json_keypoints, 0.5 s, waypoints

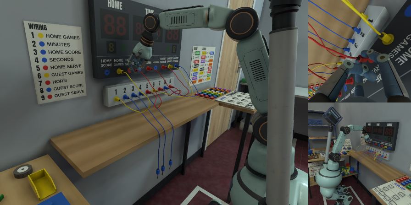R 573 108 1132, 46 -1 -89, 89 0 46, 22, tips 0 28 100, 13 4 146, -13 5 146. Base. Camera -92 719 1262, 62 -72 -32, -74 -67 5
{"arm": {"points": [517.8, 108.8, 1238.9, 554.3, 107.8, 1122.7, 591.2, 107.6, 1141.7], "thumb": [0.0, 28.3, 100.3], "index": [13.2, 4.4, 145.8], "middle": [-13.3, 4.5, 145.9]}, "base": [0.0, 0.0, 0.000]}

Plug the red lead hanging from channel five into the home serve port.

{"arm": {"points": [514.8, 108.6, 1226.3, 570.3, 108.2, 1119.1, 592.4, 108.4, 1133.9], "thumb": [0.0, 28.2, 100.3], "index": [4.1, 3.6, 142.3], "middle": [-3.4, 3.5, 141.8]}, "base": [0.2, 0.0, 0.000]}
